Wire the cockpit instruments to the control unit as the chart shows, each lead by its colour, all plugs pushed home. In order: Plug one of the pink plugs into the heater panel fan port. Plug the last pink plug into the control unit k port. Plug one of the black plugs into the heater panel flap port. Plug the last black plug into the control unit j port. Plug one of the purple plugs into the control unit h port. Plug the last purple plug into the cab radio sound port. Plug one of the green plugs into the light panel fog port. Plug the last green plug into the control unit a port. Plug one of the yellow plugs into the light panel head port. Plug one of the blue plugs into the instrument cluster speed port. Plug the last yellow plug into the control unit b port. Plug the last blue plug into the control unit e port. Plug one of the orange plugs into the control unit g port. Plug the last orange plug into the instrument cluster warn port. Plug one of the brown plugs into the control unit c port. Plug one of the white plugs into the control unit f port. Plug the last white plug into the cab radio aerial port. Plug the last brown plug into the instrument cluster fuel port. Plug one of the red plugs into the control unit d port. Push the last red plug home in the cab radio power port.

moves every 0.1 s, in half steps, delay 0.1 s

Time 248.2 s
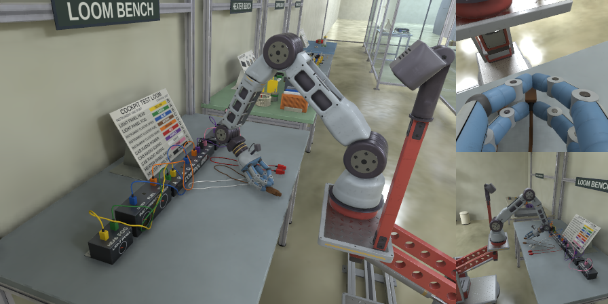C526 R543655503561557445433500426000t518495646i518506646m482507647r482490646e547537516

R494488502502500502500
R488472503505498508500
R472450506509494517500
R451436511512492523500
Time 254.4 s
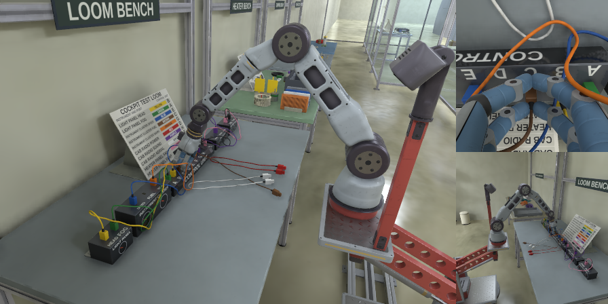C526 R461651526467594511467500406000t518495646i518506646m482507647r482490646e549529499

R500494500t500492500i500508501m500507500r500496500
Rt500494501m500506500r500496500
Rm500503500r500498500
Rm500501500
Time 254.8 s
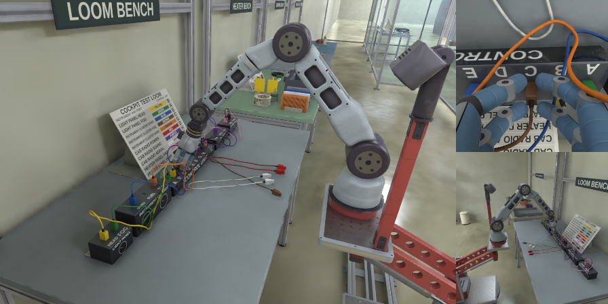C526 R461650526467594511467500406010t518487646i518513647m482513646r482487646e550528499

hold
R502498500
R508486497
R520468493498500498500m500501501
R541444491493504487500
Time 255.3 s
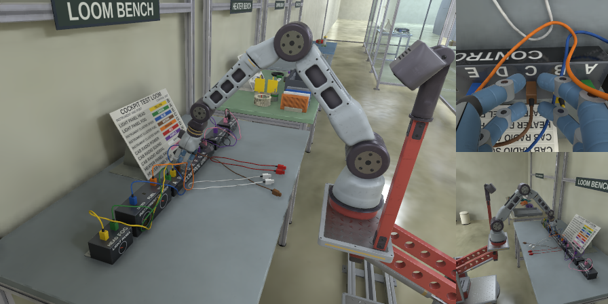C526 R462648526467594511467500406012t518486647i518514647m482514646r482486646e551528499

R559428492488508477500t500498500i500502500m500502500r500498500
R573430495484508471500t500495500i500505500m500504500r500495501
R580446501480508467500t500492500i500509500m500508500r500492501
R584464508478508464500t500490500i500511500m500510500r500490500
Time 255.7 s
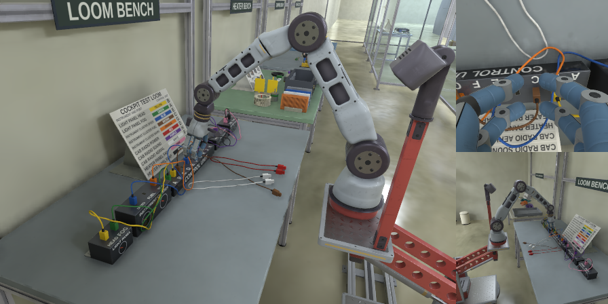C526 R475635524482598504462497407018t518483647i518517647m482517647r482483647e560521497

R583476514478510462500t500490500i500511500m500511500r500489500
R583488518480510463500
R581498521480510465500
R579506523480510465500
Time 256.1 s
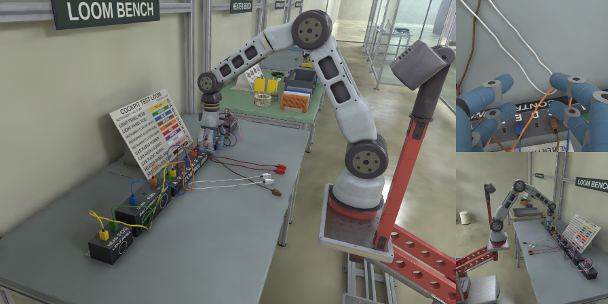C526 R493631526507599490455494411040t518472647i518528647m482528647r482472647e564519501

R576512525480510465500
R574518527480510463500
R574520529478508464500
R574524531478508464500
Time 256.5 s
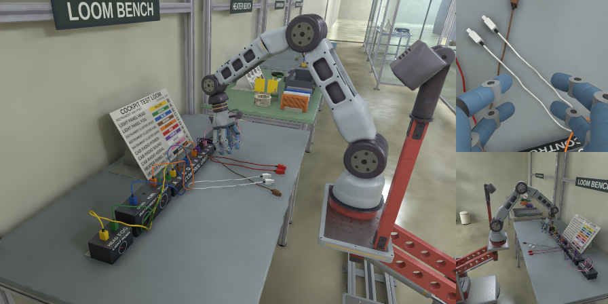C526 R510633531529592475447494415042t518471647i518529647m482529647r482471647e561522508

R576524531480510465500
R576530533482510465500
R580532535480508465500
R582538536480508465500
